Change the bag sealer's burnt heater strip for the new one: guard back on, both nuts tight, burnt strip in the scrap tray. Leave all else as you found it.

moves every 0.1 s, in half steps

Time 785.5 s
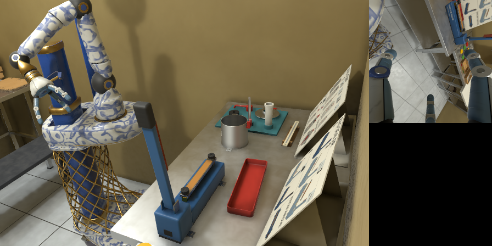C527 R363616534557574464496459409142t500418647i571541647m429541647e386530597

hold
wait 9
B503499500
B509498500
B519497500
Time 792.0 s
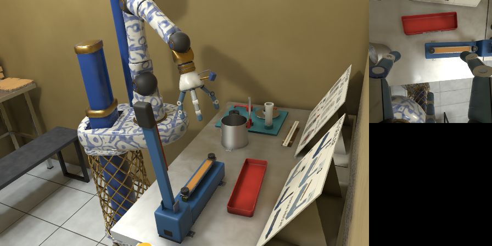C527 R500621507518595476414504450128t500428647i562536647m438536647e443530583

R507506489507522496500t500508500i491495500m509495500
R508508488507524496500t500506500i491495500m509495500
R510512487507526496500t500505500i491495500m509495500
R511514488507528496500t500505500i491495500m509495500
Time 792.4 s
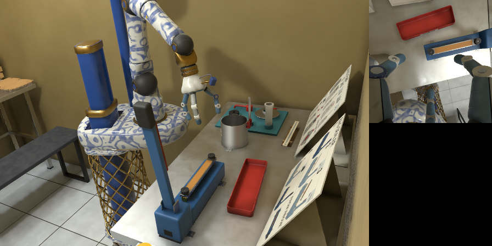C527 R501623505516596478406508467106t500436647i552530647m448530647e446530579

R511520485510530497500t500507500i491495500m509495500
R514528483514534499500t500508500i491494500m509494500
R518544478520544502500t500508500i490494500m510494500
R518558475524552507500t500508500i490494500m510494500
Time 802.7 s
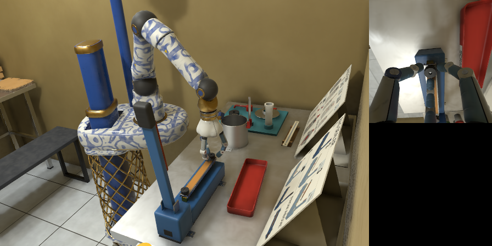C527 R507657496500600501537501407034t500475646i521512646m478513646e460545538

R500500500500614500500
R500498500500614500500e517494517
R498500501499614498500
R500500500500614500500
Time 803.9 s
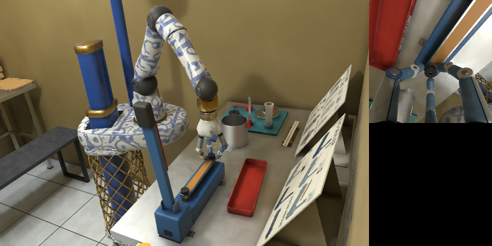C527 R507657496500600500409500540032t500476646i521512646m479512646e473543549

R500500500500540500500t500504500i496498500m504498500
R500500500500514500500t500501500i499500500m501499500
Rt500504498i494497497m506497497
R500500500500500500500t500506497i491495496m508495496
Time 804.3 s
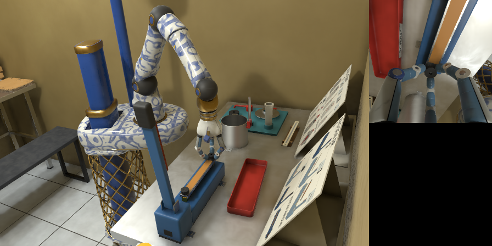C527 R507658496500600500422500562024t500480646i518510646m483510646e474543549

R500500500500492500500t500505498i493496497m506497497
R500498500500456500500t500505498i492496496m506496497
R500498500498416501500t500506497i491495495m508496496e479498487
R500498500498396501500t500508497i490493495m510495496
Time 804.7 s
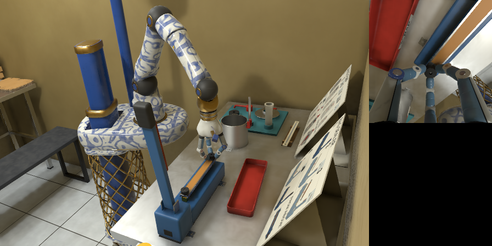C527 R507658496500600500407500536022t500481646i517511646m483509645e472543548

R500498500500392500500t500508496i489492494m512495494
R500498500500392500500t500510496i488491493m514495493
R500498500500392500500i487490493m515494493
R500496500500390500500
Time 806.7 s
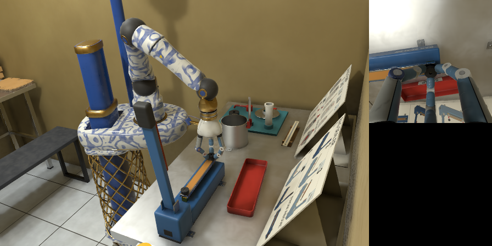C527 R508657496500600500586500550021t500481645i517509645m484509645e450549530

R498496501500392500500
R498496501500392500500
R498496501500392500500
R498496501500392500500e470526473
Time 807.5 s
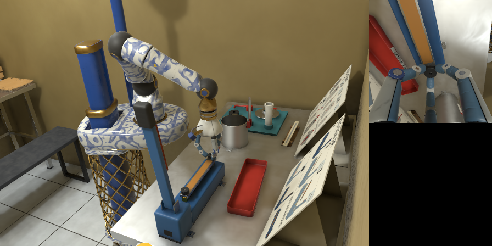C527 R507657496500600500471500596024t500480646i517510646m482510646e439557520

R500500500500568500500t500498499m499501499
R500500500500602500500t500498500i502501500e522476523
R500498500500610500500t500498500m499500499
R500500500500610500500t500499500
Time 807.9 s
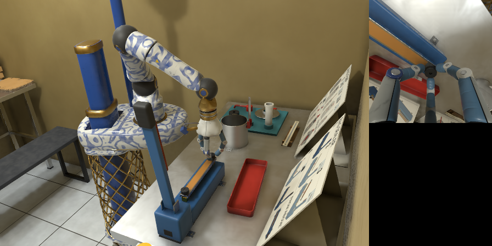C527 R507657496500600500541500591028t500478646i519511646m481511645e443553525

R501500502500608500500
R500500500500608500500e523482522
R500498500500610500500t500499501i501501501m499500501
R500498500500608500500t500498501i502501500m498501501
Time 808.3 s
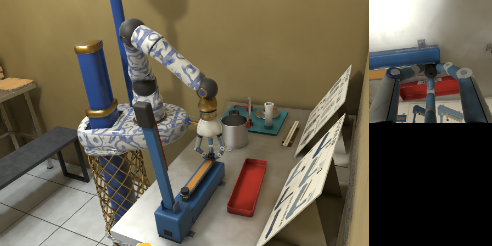C527 R507657496500600500594500535029t500477646i520511646m481512646e449549530

R501498502500608500500t500498501m498501501
R500500500500608500500i501501500
R500500500500608500500t500499500e521490516
R500500500500608500500
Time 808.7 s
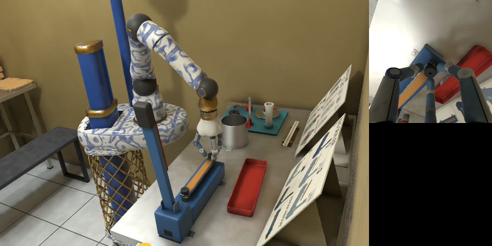C527 R507657496499600500595501468032t500476646i521512646m479512646e454546534

R500500500500608500500m499500500
R500500500499608498500
R500498500499608498500
R500498500502608499500
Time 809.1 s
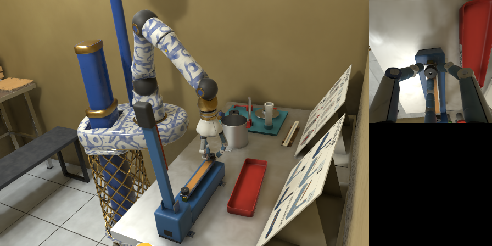C527 R507657496500600500535500406033t500475646i521512646m479512646e459544539

R500498500502608499500e516496513
R500500500500608500500
R500500500500608500500
R501500502500608500500
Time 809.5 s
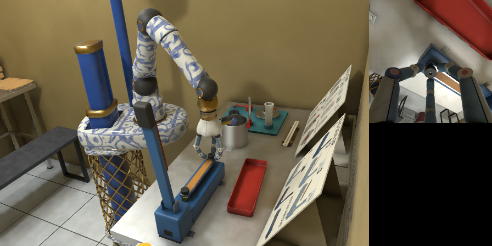C527 R507657496500600501458501409033t500475646i521512646m479512646e463543542

R500500500500608500500
R500500500500608500500e516498513
R500500500500608500500
R500500500500608500500
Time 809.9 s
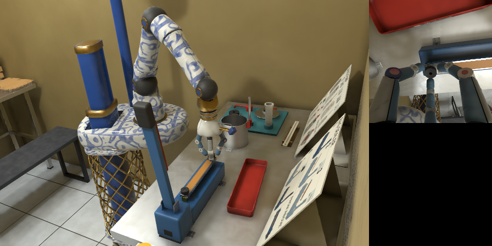C527 R507657496500600501406500466033t500475646i521512646m479512646e467543545

R500500500500608500500
R500500500500608500500
R500500500500604500500t500502500i498499500m502499500
R501500502500590500500t500504500i496498500m504498500e510500510
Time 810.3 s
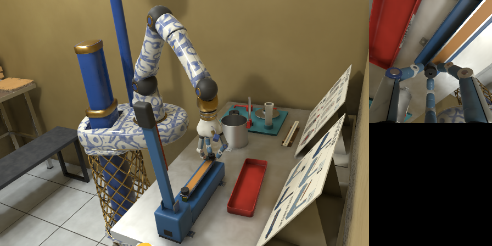C527 R507657496500600500409500541031t500476646i520512646m479512646e472543548

R501500502500570500500t500504500
R500500500500540500500t500504500i496498500m504498500
R500500500500516500500t500501500i499499500m501499500
Rt500504498i494496497m506497497
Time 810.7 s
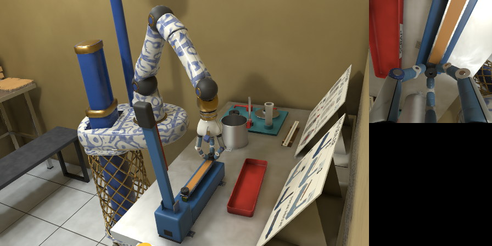C527 R507657496500600500422500563025t500480646i518510647m482510646e473543549

Rt500508497i489494495m510494495
R500498500500492500500t500507497
R500498500500456500500t500507497i490494495
R500498500500416500500i490494495
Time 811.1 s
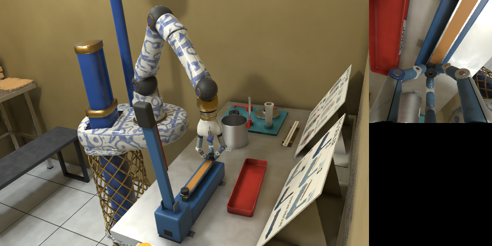C527 R507657496500600500411500545021t500482646i516510646m483509646e472543549

R500498500498394501500t500507497i489493495m511495495
R500498500498390501500t500509496i488492493m513494494
R500498500500392500500t500510495i486491492m515493492
R500498500500392500500e475500482
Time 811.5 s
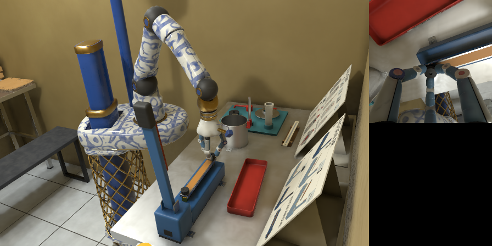C527 R507657496500600500405500469021t500482645i516509646m483509645e469543546

R500498500500392500500
R500496500500390500500
R500496500500392500500
R500498500500392500500
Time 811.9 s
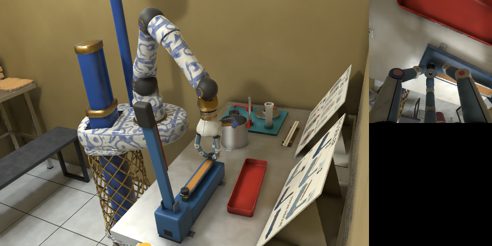C527 R507657496500600500456500410021t500482645i516509646m483509645e465543543

R500498500500392500500
R500496500500392500500e475504482
R500496500500392500500
R500496500500392500500
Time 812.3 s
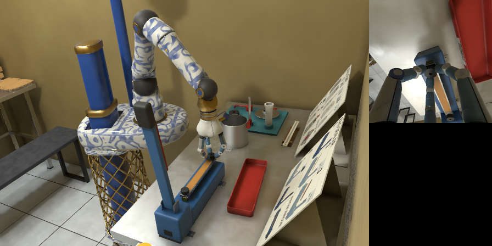C527 R507657496500600500532500405021t500482645i516509646m483509645e460544539

R500496500500392500500
R500496500500392500500e475508479
R500496500500392500500
R500496500500392500500i487491493m515494493
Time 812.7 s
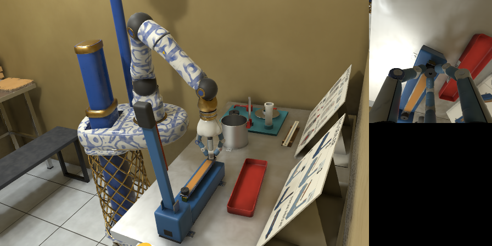C527 R507657496500600501590500456021t500482645i516509646m483509645e455545535

R500496500498392501500
R500496500498392501500e475512479
R500496500500392500500
R500496500500390500500
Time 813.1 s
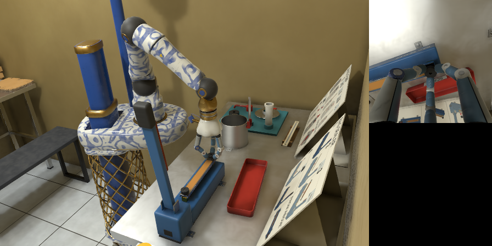C527 R507657496500600500597500523021t500482645i517509646m484509646e450548531

R500498500500392500500
R500498500501392502500
R498496501500392500500e471522474
R498496501500392500500
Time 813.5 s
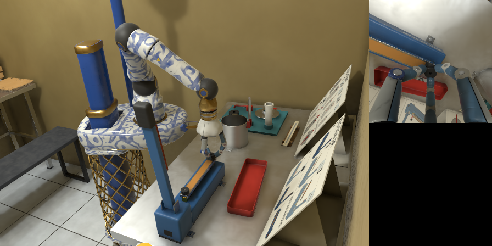C527 R508657496500600501552500585021t500482645i517509646m484509646e445552526

R498496501498392501500
R500498500498394501500t500508496i489494494m511495494
R498496501500408500500t500503499i496498498m504498498e474524478
R498496501500436500500t500499500i501500500m499500500
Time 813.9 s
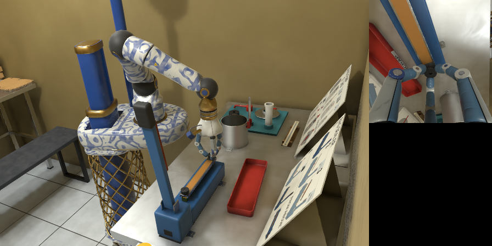C527 R507657496500600500475500597022t500481646i516510646m483509646e440557521

R500498500500504500500t500499500m499501500
R500498500500568500500t500498500i502500500
R500498500500602500500t500498500i502501500m499502500
R500500500500608500500t500497500i502502500
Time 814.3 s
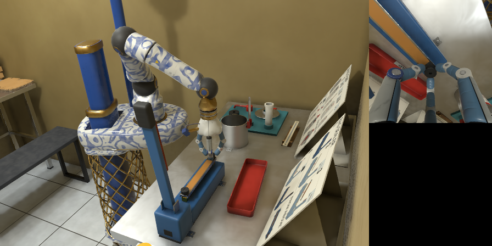C527 R507656496499600500522500598027t500479646i519510646m481511646e442554524

R500500500500610500500t500499500m498501500e523478522
R500500500500608500500t500499500i502501500
R500500500500608500500t500499500i502501500m498501500
R500498500500610500500t500498500
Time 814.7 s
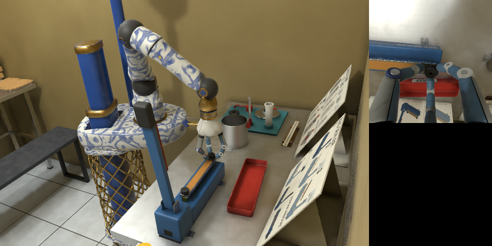C527 R507657496499600500579500561031t500477646i521511646m480512646e448550529

R500498500499608498500
R500500500499608498500e519488520
R501500502502608499500
R500500500502608499500
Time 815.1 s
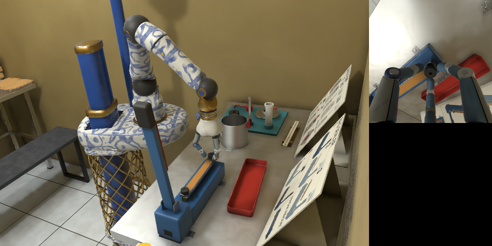C527 R507657496500600501597500477033t500476646i522512646m479512646e453547533

R500498500500608500500
R500498500500608500500
R500498500500608500500
R500500500500608500500
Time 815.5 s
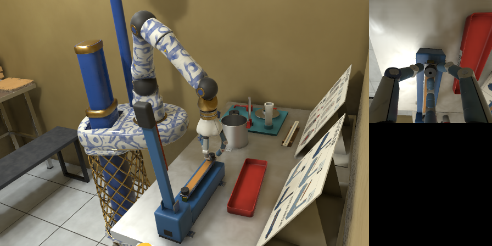C527 R507657496500600500553501415033t500476646i522512646m479512646e458545538

R500500500500608500500e517494514
R500500500500608500500
R500500500500608500500
R501500502499608498500
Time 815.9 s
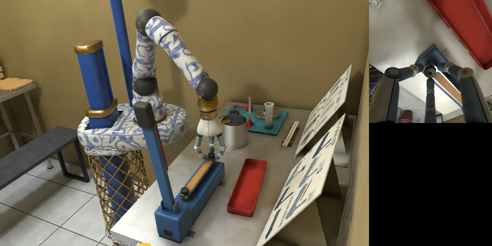C527 R507657496500600501477500403033t500476646i522512646m479512646e462544541

R500500500499608498500
R500500500500608500500
R500500500502608499500e515498511
R500500500500608500500
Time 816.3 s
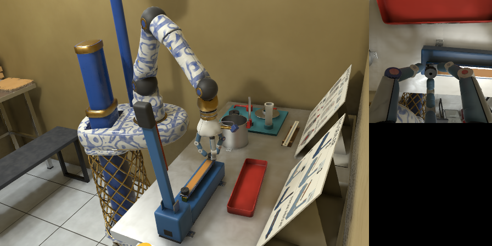C527 R507657496500600501414501448033t500476646i522512646m479512646e467543544

R498498501500608500500
R501500502500608500500
R500500500500610500500
R500500500500606500500t500501500i498499500m502499500e515500511
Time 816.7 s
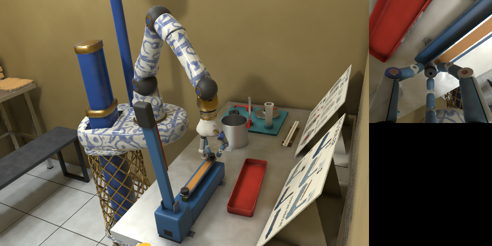C527 R507657496500600500403500524033t500476646i522512646m479512646e471543548

R500500500500590500500t500503500i496498500m504498500
R500500500500570500500
R500500500500540500500t500503501i496498500m504498500
R500500500500514500500t500503501m503498500
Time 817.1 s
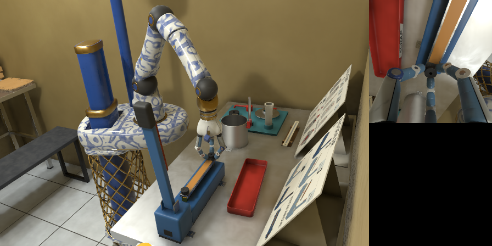C527 R507657496500600500422500562025t500479646i518510647m482510647e473543549

Rt500501500i499500500m500499500
Rt500502499i495497498m505497498
R501500502500492500500t500507496i489494494m511494494
R501498502500456500500t500511494i483491491m516491491
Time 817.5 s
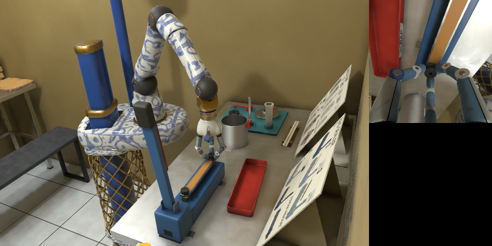C527 R507657496500600500419500558022t500481646i517509646m484509646e473543549

R500498500500416500500t500509496i487493493m513493493
R500498500500396500500t500506497i488494494m510494495
R500498500500392500500t500507497i487493493m512493494
R500498500500392500500t500509496i486492492m514492493e476500483
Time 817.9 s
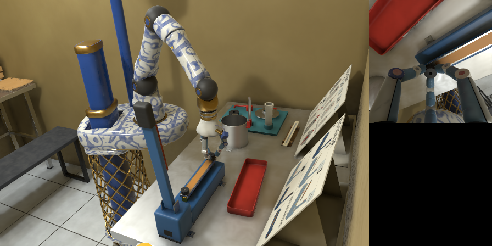C527 R507657496500600501400500497022t500481645i516510646m484509646e470543547

R500496500500392500500i485491492m515492492
R500496500499392498500
R500498500499390498500
R500496500500392500500
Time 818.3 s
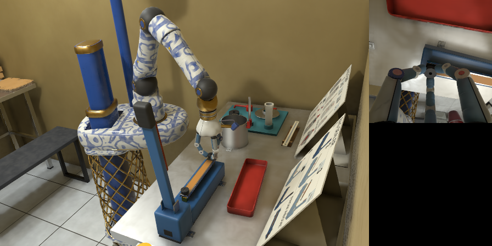C527 R507657496500600500431500427021t500481645i516509646m484509646e466543544

R500496500500392500500e478504482
R500496500500392500500
R500496500500392500500
R500498500500392500500
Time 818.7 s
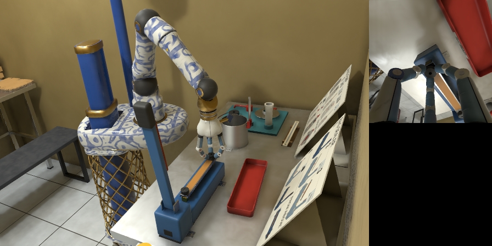C527 R507657496500600501513501401021t500481645i516509646m484509646e461544540

R500496500500392500500e476504481
R500496500500392500500
R500496500500392500500
R500496500500392500500
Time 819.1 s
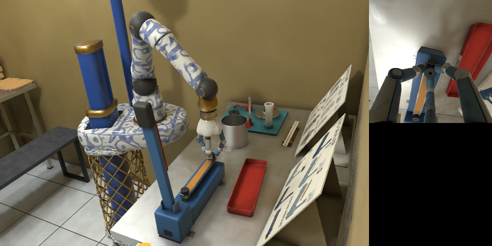C527 R507657496500600501573500432021t500481646i516509646m484508646e457545537

R500496500500392500500e474510480
R500496500500392500500
R498496501498392501500
R498496501498392501500e472512479
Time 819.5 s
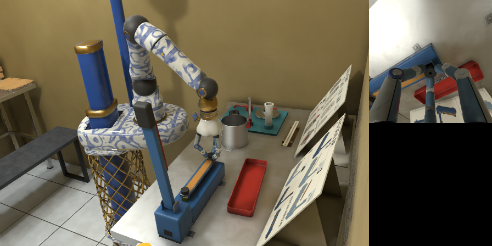C527 R508657496500600500600500504021t500481646i516509646m484509646e452547533

R498496501500392500500
R499496498500392500500
R499496498500392500500
R499496498500392500500
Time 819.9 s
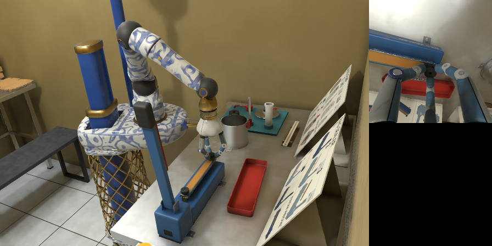C527 R508657496500600500561500580021t500481645i516509646m484509646e447550528

R499496498500390500500e471522474
R498496501498390501500i486490491m515493492
R500496500500394500500t500507497i489492494m512495495
R499496498500408500500t500502499i496498498m504498498
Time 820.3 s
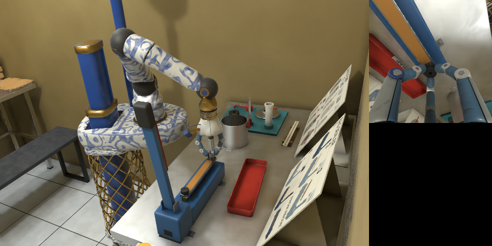C527 R508657496500600500496500600021t500481645i517509646m484509646e441555523

R499496498500436500500t500499500i500501500m499500500e482520484
R500498500500504500500t500498500i501501500
R498500501500572500500t500498500i502500500m499500499
R498500501500606500500t500497500i502501500m499501499
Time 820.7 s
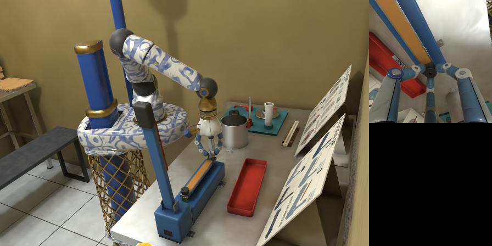C527 R507656496500600500504500600026t500479646i518510646m482511646e441555522

R500498500500614500500t500499500i502501500
R502498499500614500500m499500500e526478522
R501500502500612500500
R500500500500612500500t500499500i502501500m498501500
